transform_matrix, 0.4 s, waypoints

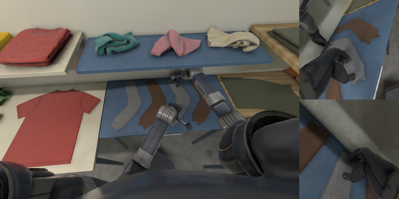R 600 -295 831, 0 0 -100, 99 11 0, 43, tips 15 18 124, 21 76 125, 4 76 125, -12 77 122, -27 79 109. L 339 -206 832, 0 0 -100, -70 72 1, 44, tips 15 -17 124, 21 -77 125, 4 -77 126, -12 -78 122, -27 -80 109. Base. Head -10 58. Camera 101 -15 1463, 52 -9 -85, -17 -99 0
right matrix: -0.108 0.994 0.001 0.600 0.994 0.108 -0.002 -0.295 -0.002 0.001 -1.000 0.831; gripper: 0.043; thumb: 0.015 0.018 0.124; index: 0.021 0.076 0.125; middle: 0.004 0.076 0.125; ring: -0.012 0.077 0.122; little: -0.027 0.079 0.109
left matrix: -0.717 -0.697 -0.005 0.339 -0.697 0.717 0.003 -0.206 0.001 0.006 -1.000 0.832; gripper: 0.044; thumb: 0.015 -0.017 0.124; index: 0.021 -0.077 0.125; middle: 0.004 -0.077 0.126; ring: -0.012 -0.078 0.122; little: -0.027 -0.080 0.109
base: 0.000 0.000 0.000
head: -0.173 1.014

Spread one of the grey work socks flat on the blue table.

right matrix: -0.106 0.994 0.001 0.601 0.994 0.106 0.000 -0.295 0.000 0.001 -1.000 0.830; gripper: 0.044; thumb: 0.015 0.017 0.124; index: 0.021 0.077 0.125; middle: 0.004 0.077 0.125
left matrix: -0.715 -0.699 -0.001 0.340 -0.699 0.715 -0.002 -0.207 0.002 -0.001 -1.000 0.830; gripper: 0.045; middle: 0.004 -0.077 0.125
